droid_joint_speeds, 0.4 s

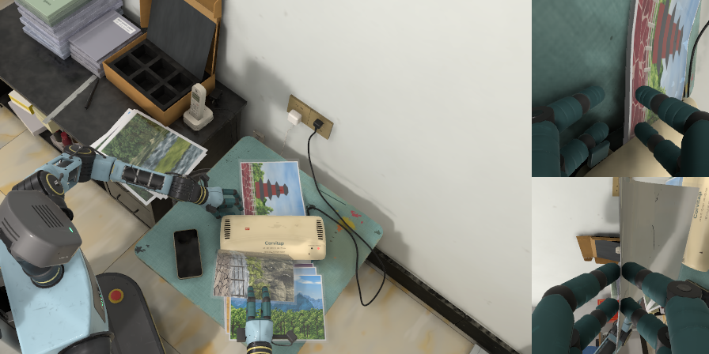R joints 43 82 -58 115 -10 33 -97, 479 -170 288, 40 90 -14, -6 -13 -99, 0, tips 18 -7 132, 19 9 133, -19 6 133, -19 -9 133. L joints 24 44 -47 96 24 -37 -143, 584 193 31, 72 -25 -65, 65 -10 76, 25, tips 19 20 131, 19 -21 131, -19 -19 130, -19 21 131. Torso joints 312. Base. Camera 219 -513 1605, 28 42 -86, 90 -43 8

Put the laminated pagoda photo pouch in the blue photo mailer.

[0.00, 0.00, 0.00, 0.00, 0.00, 0.00, 0.00, 1.00, 0.000, 0.000, 0.000, 0.000, 0.000, 0.000, 0.000, 0.000, 0.000, 0.000, 0.000, 0.000, 0.08, -0.06, -0.01, -0.11, -0.05, -0.12, 0.01, 0.77, 0.000, 0.000, 0.000, 0.000, 0.000, 0.000, 0.000, -0.002, 0.003, 0.000, 0.000, 0.000, 0.000, 0.000, 0.000, 0.000]
